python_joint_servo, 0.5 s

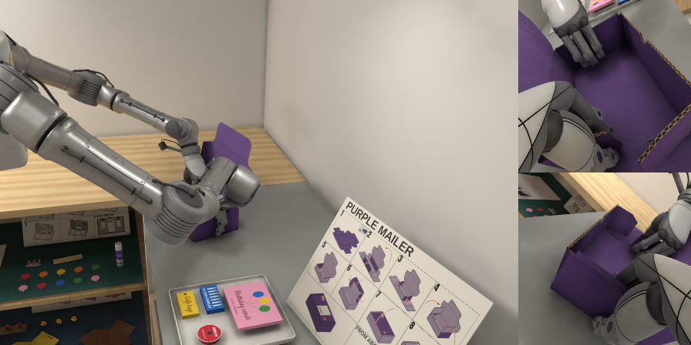R joints 42 36 -55 86 84 -59 -53, 595 -106 16, 0 1 -100, -5 100 1, 7, tips 18 45 132, 24 66 133, 6 70 132, -11 70 131. L joints 52 37 -70 82 87 -51 -35, 613 110 17, -12 8 -99, -17 98 10, 0, tips 17 -38 134, 24 -52 134, 6 -53 133, -11 -56 130. Torso joints 834. Base. Camera 4 -1251 817, 49 76 -43, 85 -52 3
right.servo_j([0.727, 0.622, -0.967, 1.495, 1.462, -1.022, -0.923])
right.gripper.move(0.007)
right.move_thumb(0.018, 0.045, 0.132)
right.move_index(0.024, 0.066, 0.133)
right.move_middle(0.006, 0.070, 0.132)
right.move_ring(-0.011, 0.070, 0.131)
left.servo_j([0.903, 0.654, -1.219, 1.431, 1.527, -0.889, -0.609])
left.gripper.move(0.000)
left.move_thumb(0.017, -0.038, 0.134)
left.move_index(0.024, -0.052, 0.134)
left.move_middle(0.006, -0.053, 0.133)
left.move_ring(-0.011, -0.056, 0.130)
torso.move(0.834)
base.move(0.000, 0.000, 0.000)

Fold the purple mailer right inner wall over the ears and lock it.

right.servo_j([0.735, 0.634, -0.967, 1.539, 1.447, -1.037, -0.876])
right.gripper.move(0.000)
right.move_thumb(0.019, 0.046, 0.131)
right.move_index(0.025, 0.071, 0.134)
right.move_middle(0.006, 0.073, 0.132)
right.move_ring(-0.011, 0.073, 0.131)
left.servo_j([0.899, 0.636, -1.223, 1.394, 1.547, -0.900, -0.627])
left.move_thumb(0.018, -0.056, 0.128)
left.move_index(0.023, -0.047, 0.132)
left.move_middle(0.006, -0.054, 0.133)
left.move_ring(-0.011, -0.057, 0.130)
torso.move(0.833)
